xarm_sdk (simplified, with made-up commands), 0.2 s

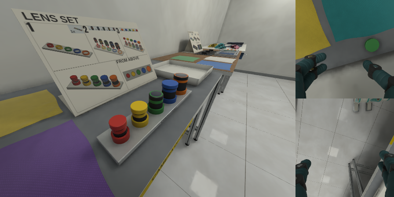R 412 -295 255, 1 0 -100, 0 100 0, 126, tips 0 -75 146, 12 74 147, -12 74 147. L 148 728 122, 1 -1 -100, -75 67 -1, 69, tips 0 44 145, 12 -43 147, -12 -43 147. Base. Head 20 32. Camera 189 31 209, 80 29 -53, 34 -94 0
right.set_servo_cartesian([411.9, -295.1, 254.6, 180.0, 0.3, -179.9])
right.set_gripper_position(850)
right.move_thumb(0.0, -74.9, 145.6)
right.move_index(11.5, 73.6, 146.7)
right.move_middle(-11.5, 73.6, 146.7)
left.set_servo_cartesian([147.9, 727.5, 121.8, -179.3, -0.1, -131.8])
left.set_gripper_position(468)
left.move_thumb(0.0, 43.8, 145.4)
left.move_index(11.5, -43.0, 146.7)
left.move_middle(-11.5, -42.5, 146.6)
base.move(0.0, 0.0, 0.0)
head.move(19.9, 32.0)

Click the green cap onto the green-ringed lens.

right.set_servo_cartesian([411.9, -295.1, 254.9, 180.0, 0.4, -179.9])
left.set_servo_cartesian([113.9, 748.1, 109.5, -179.6, 0.0, -130.2])
left.set_gripper_position(469)
left.move_thumb(0.0, 44.1, 145.4)
left.move_index(11.5, -43.3, 146.7)
left.move_middle(-11.5, -42.9, 146.7)
head.move(19.8, 32.0)
